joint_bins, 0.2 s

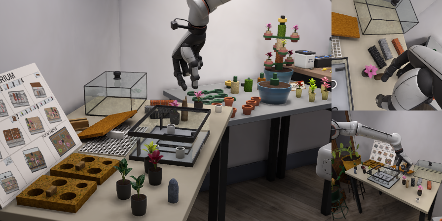R joints -3 42 69 -27 58 2, 779 20 157, -29 -2 -96, 94 -19 -28, 12, tips 22 40 177, 30 95 178, 8 52 100, -13 48 93, -28 48 86. Torso joints 514. Base. Camera -283 1080 526, 71 -63 -30, -66 -75 0

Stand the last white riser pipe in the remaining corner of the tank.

124 137 117 88 139 155 23 128 128 128 128 128 128 128 128 128 128 128 128 128 128 128 128 128 128 128
